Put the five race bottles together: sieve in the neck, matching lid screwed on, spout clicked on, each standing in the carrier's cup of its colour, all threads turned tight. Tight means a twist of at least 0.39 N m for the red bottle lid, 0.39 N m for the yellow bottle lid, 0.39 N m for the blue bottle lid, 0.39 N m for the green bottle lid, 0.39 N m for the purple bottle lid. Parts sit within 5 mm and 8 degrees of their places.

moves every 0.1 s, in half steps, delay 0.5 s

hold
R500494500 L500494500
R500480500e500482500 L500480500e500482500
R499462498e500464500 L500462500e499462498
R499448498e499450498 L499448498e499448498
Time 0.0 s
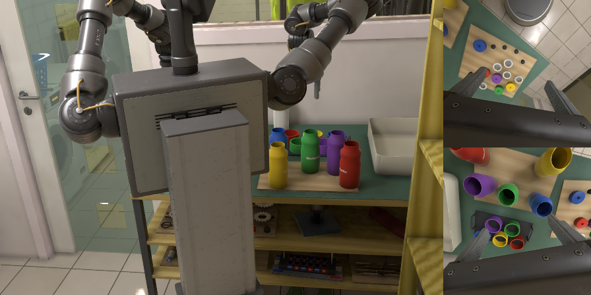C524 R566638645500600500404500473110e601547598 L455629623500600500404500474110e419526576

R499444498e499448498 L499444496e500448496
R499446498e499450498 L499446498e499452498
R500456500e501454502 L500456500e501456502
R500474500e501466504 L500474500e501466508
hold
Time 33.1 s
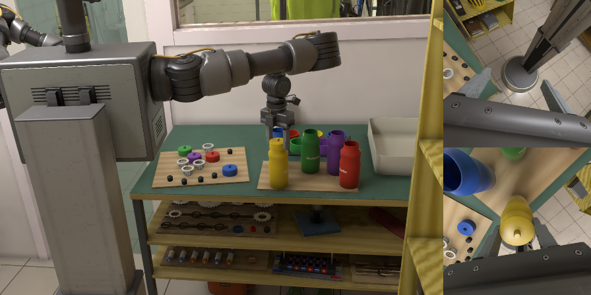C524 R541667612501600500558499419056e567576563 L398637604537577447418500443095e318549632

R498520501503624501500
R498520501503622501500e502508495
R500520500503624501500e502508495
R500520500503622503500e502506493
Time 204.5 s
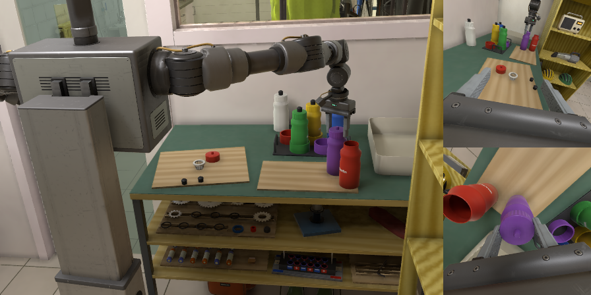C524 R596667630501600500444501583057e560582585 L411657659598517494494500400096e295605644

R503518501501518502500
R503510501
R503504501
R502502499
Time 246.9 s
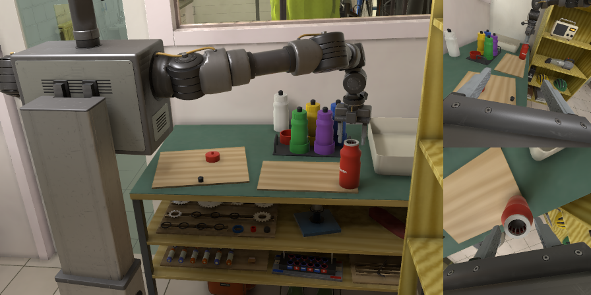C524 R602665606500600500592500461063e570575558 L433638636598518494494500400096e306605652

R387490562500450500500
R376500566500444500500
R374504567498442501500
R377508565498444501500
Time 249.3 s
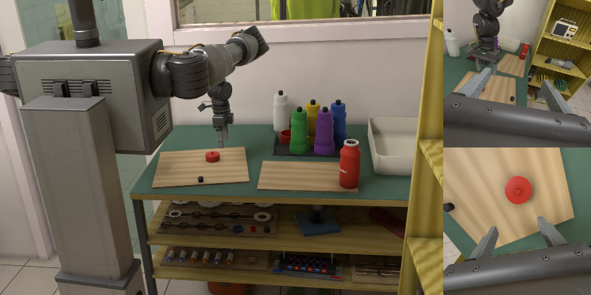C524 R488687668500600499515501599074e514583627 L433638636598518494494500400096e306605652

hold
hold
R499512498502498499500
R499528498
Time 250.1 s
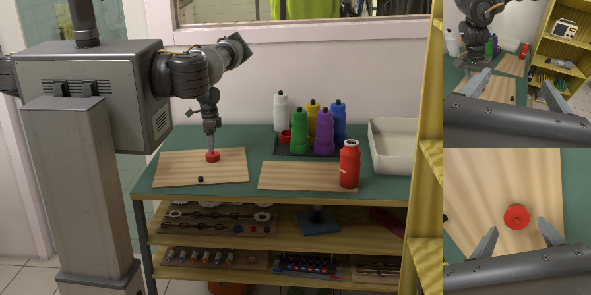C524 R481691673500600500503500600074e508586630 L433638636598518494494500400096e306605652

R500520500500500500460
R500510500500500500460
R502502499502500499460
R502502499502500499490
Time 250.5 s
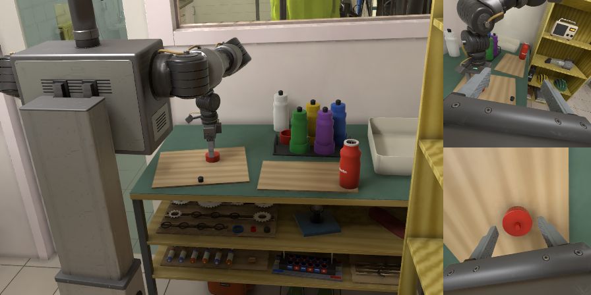C524 R481700672500600500502500600074e505593630 L433638636598518494494500400096e306605652

R502502499500500500490
R502502499500500500490
hold
hold
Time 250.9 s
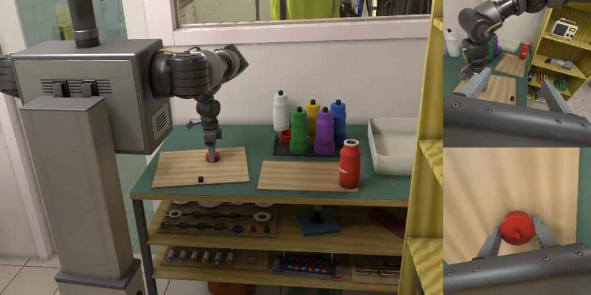C524 R480703672500600500503500600057e504595630 L433638636598518494494500400096e306605652

hold
R502490499
R504472499
R516442492500502500500
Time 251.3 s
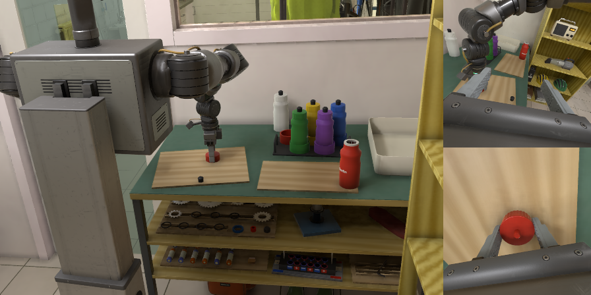C524 R480703672500600500503500600056e504595630 L433638636598518494494500400096e306605652

R533418480500506500500
R563408464498510501500
R589412452498514501500
R610422442498516501500
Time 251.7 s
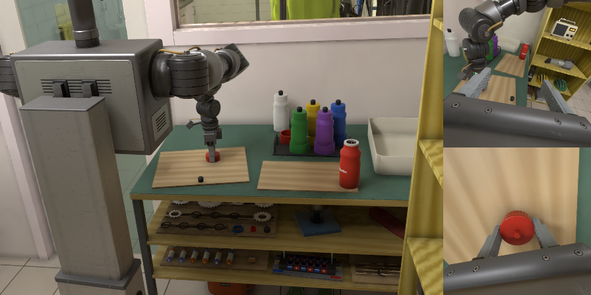C524 R481702672501600500502499600056e505594630 L433638636598518494494500400096e306605652

R617432437498518501500
R620442433498518501500
R618446434500518500500
R622450433500518500500
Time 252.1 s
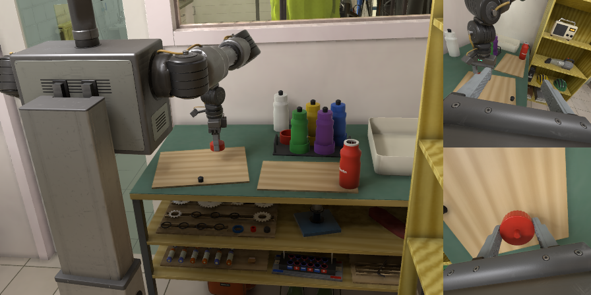C524 R491686667501600501508499600056e520581625 L433638636598517494494500400096e306605652

R621454435500518500500
R624460434497520499500e578486403
R624464434499520498500
R626468433500520500500
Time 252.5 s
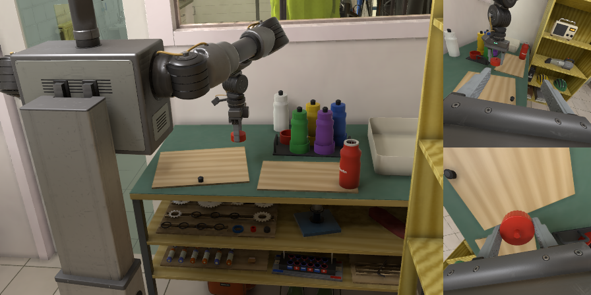C524 R513674654500600500520500598056e541571610 L433638636598518494494500400096e306605652

R626470431500518500500
R627476430498518501500
R626480431499520498500
R628486432499520498500
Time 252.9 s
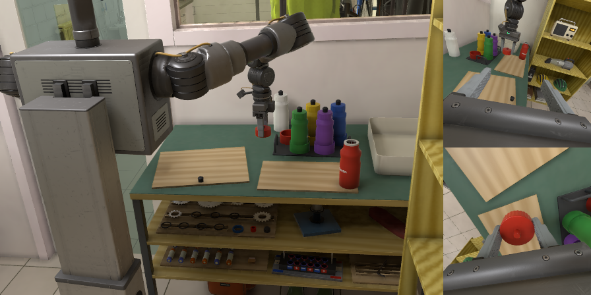C524 R537665641500600500532500595056e556567591 L433638636598518494494500400096e306605652

R628490432499520498500e522502431
R628494432500520500500e517502440
R626496433499520498500
R617498437499518498500
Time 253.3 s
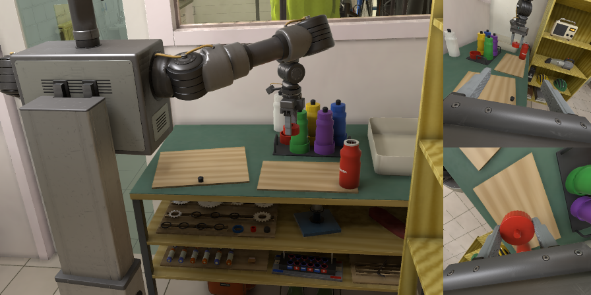C524 R561661628500600500543500590056e565567572 L433638636598518494494500400096e306605652

R601498445499514498500
R573500463499510498500
R547498477499508498500
R522498489
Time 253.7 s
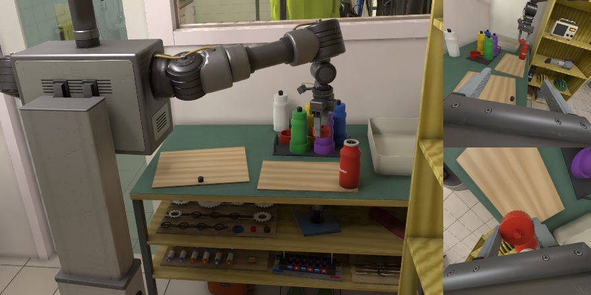C524 R585659615500600500555500583056e569568560 L433638636598518494494500400096e306605652

R507498495
hold
R500500500
hold
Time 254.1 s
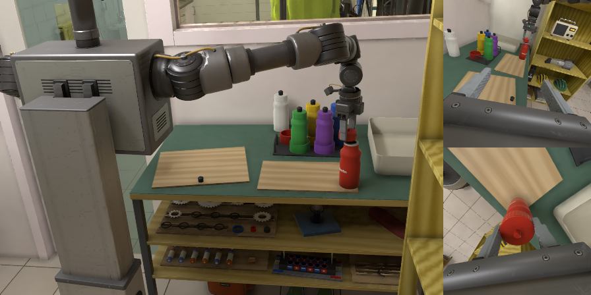C524 R601659606500600500562500579056e569569558 L433638636598518494494500400096e306605652

R500506500501500502500
R499512498
R499526498
R499540498
R499544498
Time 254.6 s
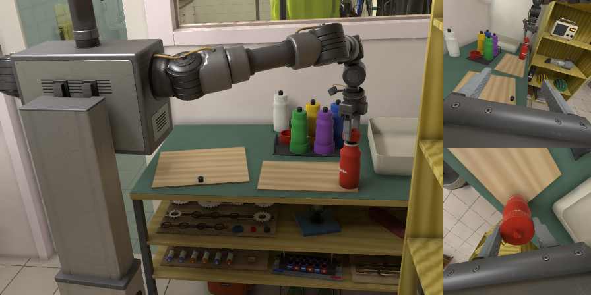C524 R602659606501600500562500578056e569570558 L433638636598518494494500400096e306605652

R500536500
R501522502500512500500
R500522500501534502500
R502522499501564502500
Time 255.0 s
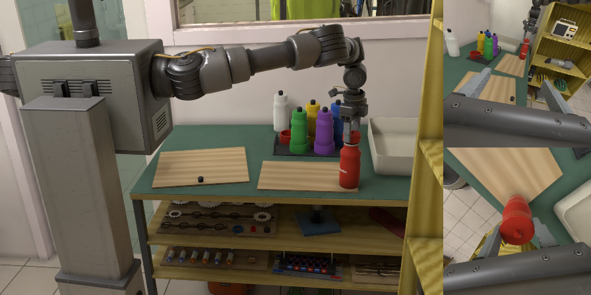C524 R602662606500600500562500578056e569572558 L433638636598518494494500400096e306605652

R504522500501594504500
R504522500501612504500
R504522499501622502500
R502522499500622500500
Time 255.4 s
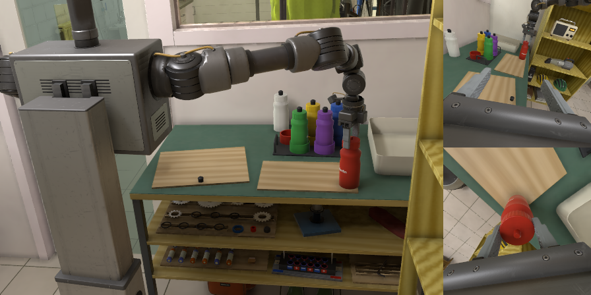C524 R602666605501600500566500575056e569573560 L432638636598517494494500400096e306605652

R502522499501622502500
R502522499501624502500
R504522499501624502500
R502522499501624502500e500512496
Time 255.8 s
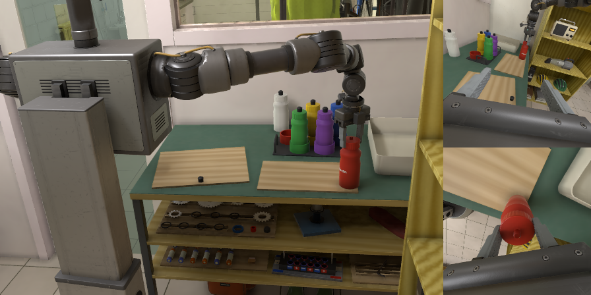C524 R602666605500600500597500523056e570576559 L432638636598517494494500400096e306605652

R502522499499624503500
R502522499499622503500
R502522499499622503500
R502522499501622502500
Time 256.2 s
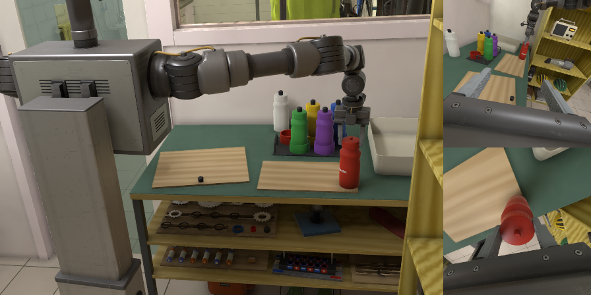C524 R602666606501600500584500447056e570579558 L432638636598517494494500400096e306605652

R502522499499622503500
R502522499499624503500
R500522500499624503500e501506502
R500522500499624503500
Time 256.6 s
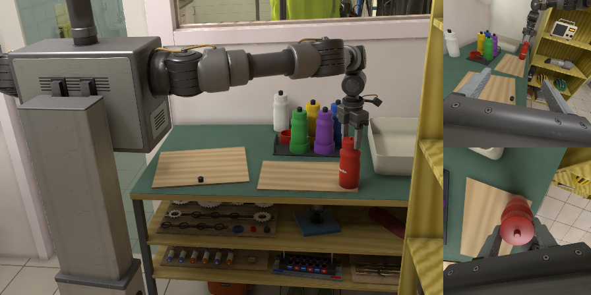C524 R602666605501600500520500402056e570580558 L432638636598517494494500400096e306604651

R500522500499622503500e498502501
R502522499500622504500e498510501
R500522500501622504500e501504497
R501522502501622502500e503506501
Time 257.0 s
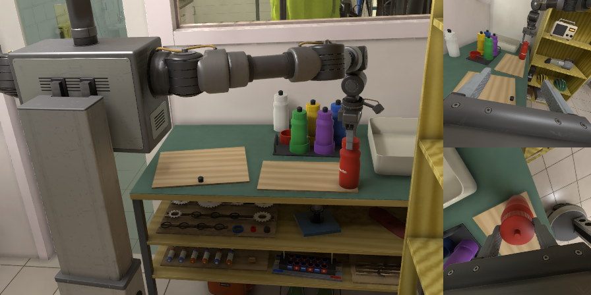C524 R602667605501600500443501418056e570582557 L432638636598517494494500400096e306604651

R501522502501624504500e500506500
R501522502500624504500e497510503
R503522501501622504500e502504499
R503522501501622504500
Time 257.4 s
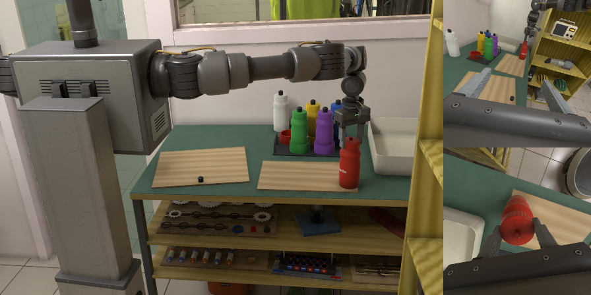C524 R602667605501600500401501483056e570582557 L432638636598517494494500400096e306605652

R503522501501622502500
R503522501501606502500
R503522501501582502500
R503522501501554502500
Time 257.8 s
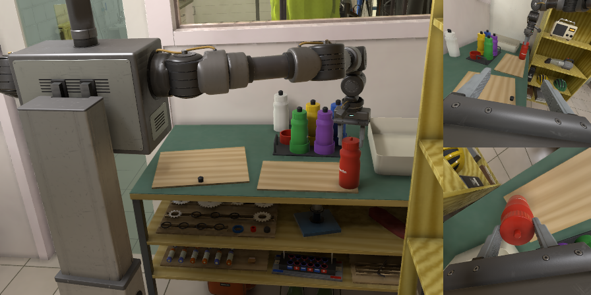C524 R602667605501600500420501560056e570581558 L432638636598517494494500400096e306605652

R503520501501536502500
R503516501501524502500
R503508501
R503504501
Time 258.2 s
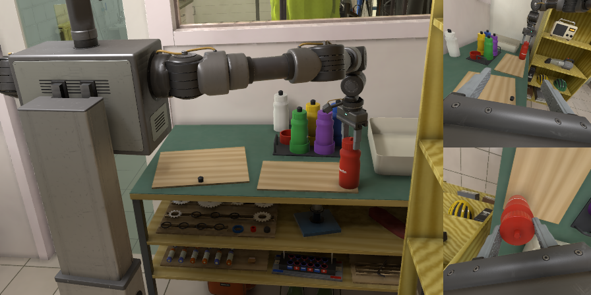C524 R602667605501600500481500598056e570583558 L432638636598517494494500400096e306605652

hold
hold
hold
R500500500500500500500
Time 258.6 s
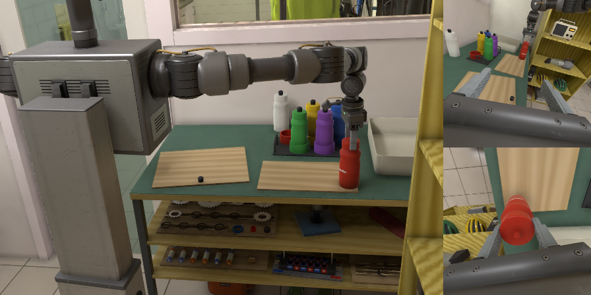C524 R602667605500600500504500600056e570583557 L432638636598517494494500400096e306605652

hold
hold
hold
hold
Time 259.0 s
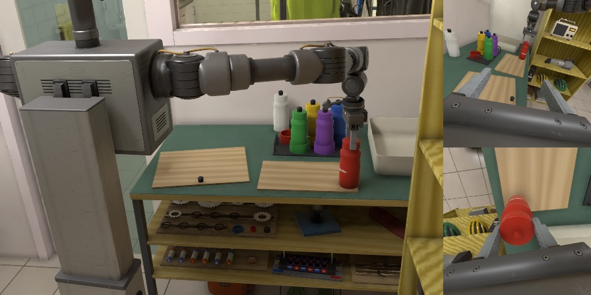C524 R602667605500600500505500600056e570583557 L433638636598518494494500400096e306605652

R500500500500500500519
hold
hold
hold
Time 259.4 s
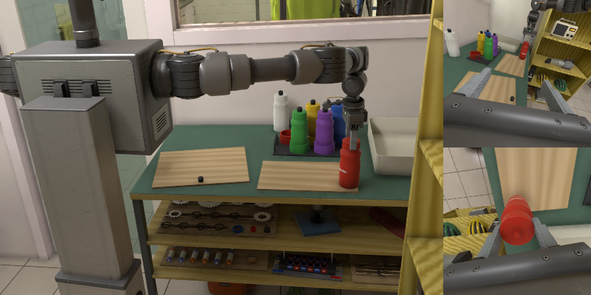C524 R602667605500600500505500600056e570583557 L433638636598518494494500400096e306605652

R500496500
R498486501
R498470501502498499500e503478490
R492450501502494499500e503464486
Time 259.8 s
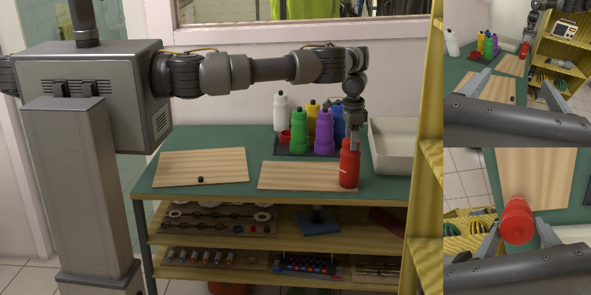C524 R602667605500600500505500600075e570583557 L433638636598518494494500400096e306605652

R479442502500484500461e502458484
R451460506500464500500e501462480
R423490511500444500500e501474480
R397512517500426500500e502486482
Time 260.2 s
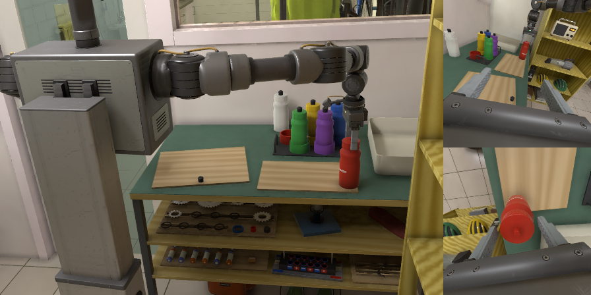C524 R602665605500600500504500600075e570582557 L433638636598518494494500400096e306605652

R388526516501420502500e500500494
R384532516501416502500e500504500
R384532518501414502500
R383532518500414500500
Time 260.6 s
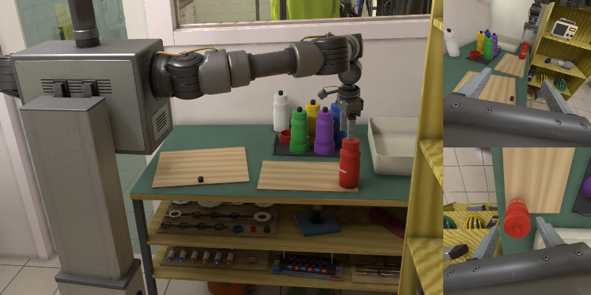C524 R594657607500600500483500599055e571574553 L433638636598518494494500400096e306605652

R383532518500414500500
R381532521500414500500
R383532520501414502500
R383532518501414502500e480504570
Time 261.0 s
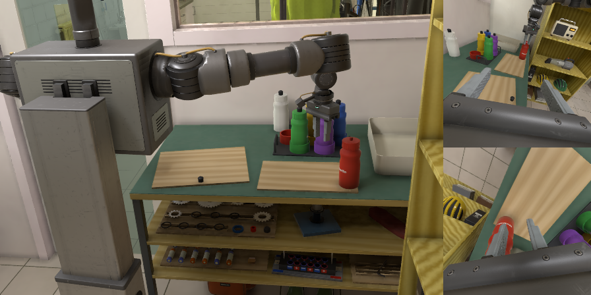C524 R572662610500600501434500575036e571574553 L433638636598518494494500400096e306605652

R384532518501414502500e476508576
R384532518500414500500e473512584
R384532518500416500500
R383530518501416502500
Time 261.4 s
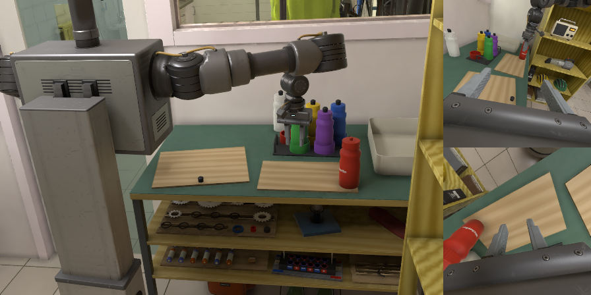C524 R550668614500600500404500528036e569576562 L433638636598518494494500400096e306605652

R383532518501416502500
R384532518500416500500
R384532518500414500500e429520603
R384532518500414500500
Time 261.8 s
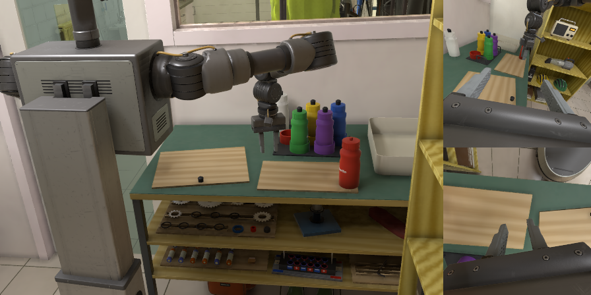C524 R528674618500600500404500471036e564578577 L433638636598518494494500400096e306604652

R384530518500416500500
R384530518500416500500
R389530518501418502500
R401528515501426502500
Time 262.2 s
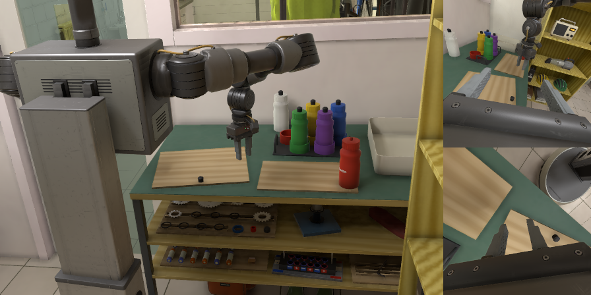C524 R506681621500600500435500424036e553583597 L433638636598518494494500400096e306605652

R415524512501436502500e420516553
R439516509500454500500e436510538
R462508506500472500500
hold
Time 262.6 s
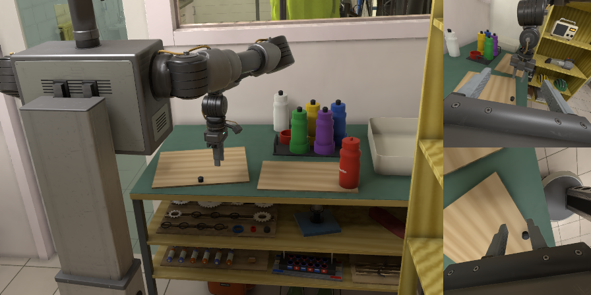C524 R484687625500600500485500401036e536588614 L433638636598518494494500400096e306605652

R496502500
hold
R502500499500500500500
R500500500
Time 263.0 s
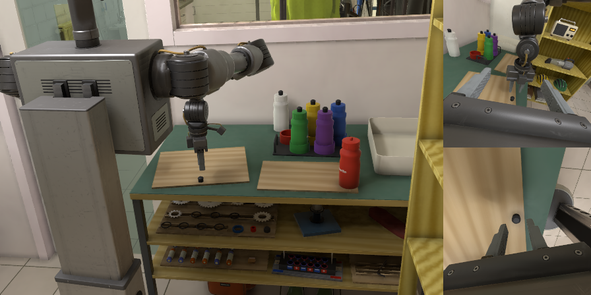C524 R470690627500600500519500402036e523591622 L433638636598517494494500400096e306605652

R501510502
R501524502
R503544501
R503558501
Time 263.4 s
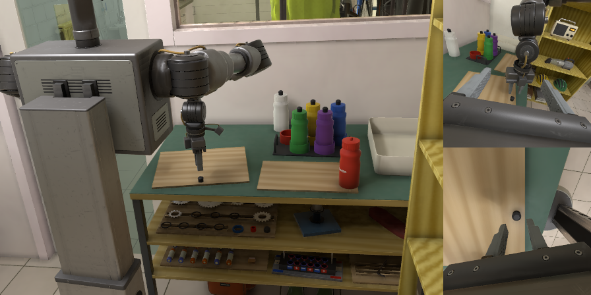C524 R470690627500600500520500402036e523591622 L433638636598518494494500400096e306605652

R503558501
R501544502502500499463
R500524500
R499512498
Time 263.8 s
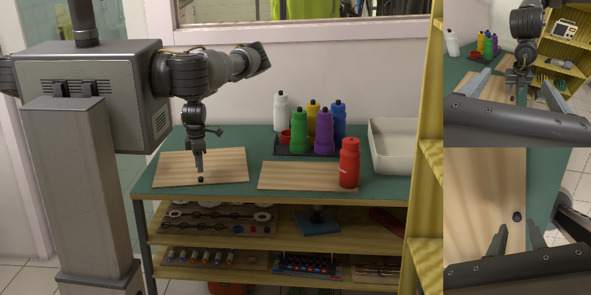C524 R470694628500600500520500402036e523594622 L433638636598518494494500400096e306605652

R500506500
hold
hold
R500492500
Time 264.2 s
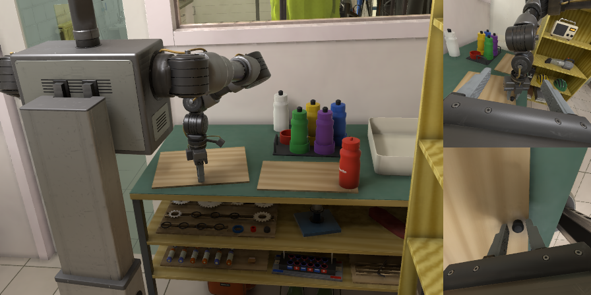C524 R470703628500600500520500402021e521601621 L433638636598518494494500400096e306605652

R506476498500498500500
R526448496500488500500e526452496
R554430490500474500500e554430483
R587424485500460500500
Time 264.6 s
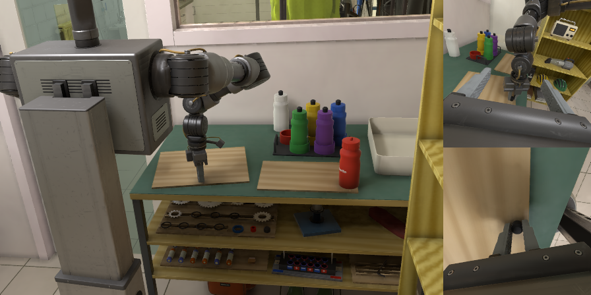C524 R470703628500600500521500402020e522601621 L433638636598518494494500400096e306605652

R609428481498450501500
R621430480498442501500
R623434479498442501500
R623436479500440500500e590436402
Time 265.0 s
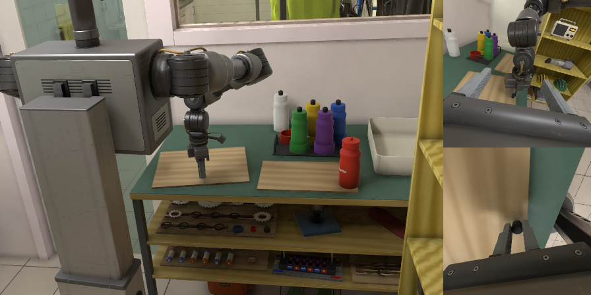C524 R475695627500600501528501404020e526594620 L433638636598517494494500400096e306605652

R621438480500440500500e580440398
R623442479500440500500
R626448481499440498500
R629454479499438498500
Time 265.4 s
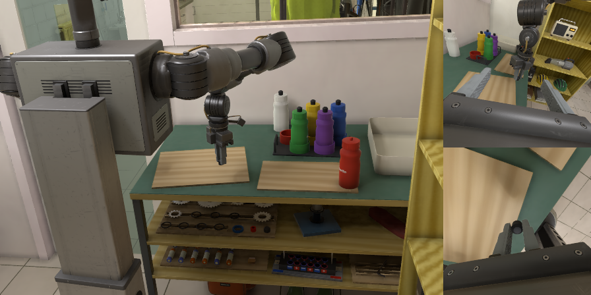C524 R497682623500600500560501420020e546581605 L433638636598518494494500400096e306605652

R632458480500436500500
R634460480500436500500
R632460480502436499500e528486407
R631464478501434497500e519490424
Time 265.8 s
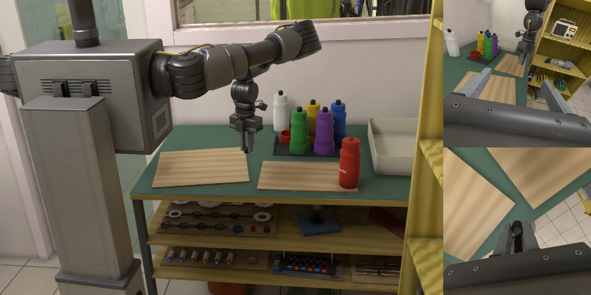C524 R520670619500600500586501449020e560571584 L433638636598518494494500400096e306605652

R631468478499434498500e513492439
R634476480499434498500e509496451
R636482481499434498500
R638486480501434497500
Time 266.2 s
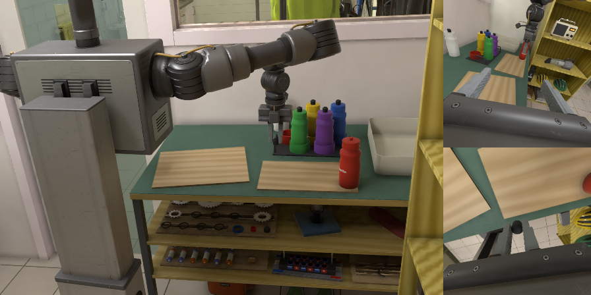C524 R546663615499600500599501489020e568568564 L433638636598518494494500400096e306605652

R636488479501434497500
R624488481499440498500
R607490483499446498500
R580492490499460498500
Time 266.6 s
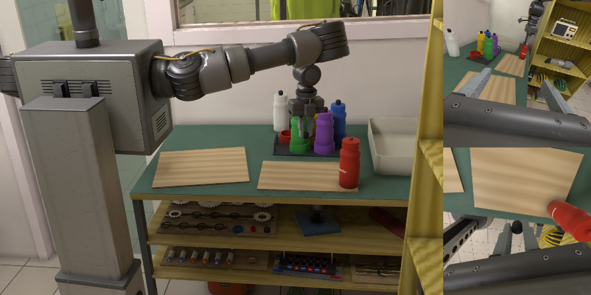C524 R571657611499600500595500531020e570567554 L433638636598518494494500400096e306605652

R552496495499474498500
R525498499499486498500
hold
hold
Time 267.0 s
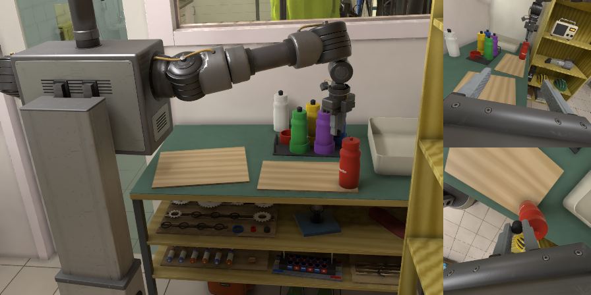C524 R595655607499600500576500565020e570567555 L433638636598518494494500400096e306605652

hold
hold
hold
R498500501
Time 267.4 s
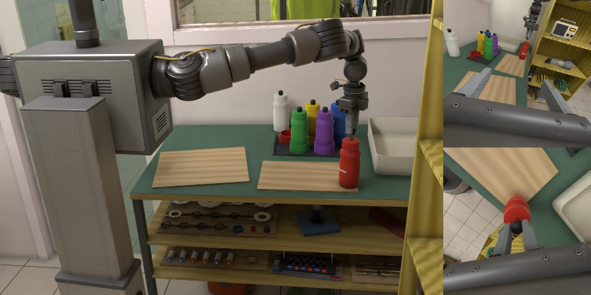C524 R602655606500600500567500574020e569567558 L433638636598518494494500400096e306605652

R498500501
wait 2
R498510501
R497522499
R497528499
R499526498e503520497
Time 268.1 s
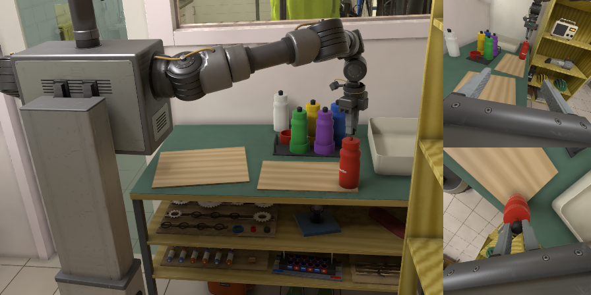C524 R602655606500600500567500574020e569567558 L433638636598518494494500400096e306605652

R500524500e503524501
R499524498
R500524500
R502530499
hold
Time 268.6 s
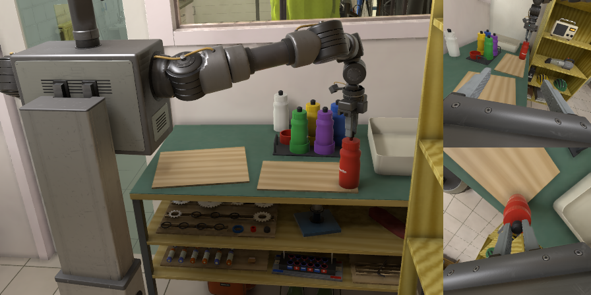C524 R602659606500600500567500574020e569569558 L433638636598518494494500400096e306605652

hold
R504516499
R504502499
R504498499
